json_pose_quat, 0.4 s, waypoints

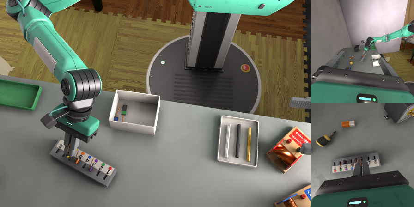R 589 -424 58, 51 -22 -83, -40 -92 0, 4. L 581 80 323, -3 -100 -7, -93 5 -36, 110. Camera 839 -181 903, -43 -3 -90, -8 100 0
{"right": {"position": [0.589, -0.424, 0.058], "rotation": [0.059, 0.937, -0.194, 0.285], "gripper": 0.004}, "left": {"position": [0.581, 0.080, 0.323], "rotation": [0.394, 0.406, -0.610, 0.555], "gripper": 0.110}}

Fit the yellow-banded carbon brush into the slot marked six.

{"right": {"position": [0.588, -0.424, 0.053], "rotation": [0.058, 0.937, -0.194, 0.285], "gripper": 0.000}, "left": {"rotation": [0.394, 0.405, -0.609, 0.556]}}
